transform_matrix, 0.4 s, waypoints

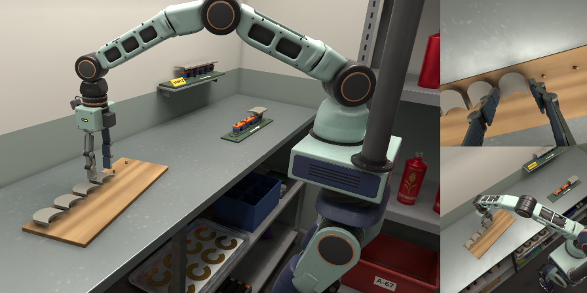R 594 319 64, 1 0 -100, 22 -98 0, 61. Base. Camera -156 963 531, 46 -80 -38, -86 -51 6
matrix: 0.975 0.222 0.006 0.594 0.222 -0.975 0.002 0.319 0.006 -0.001 -1.000 0.064; gripper: 0.061
base: 0.000 0.000 0.000

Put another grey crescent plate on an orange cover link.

matrix: 0.975 0.222 0.004 0.593 0.222 -0.975 0.000 0.318 0.003 0.001 -1.000 0.047
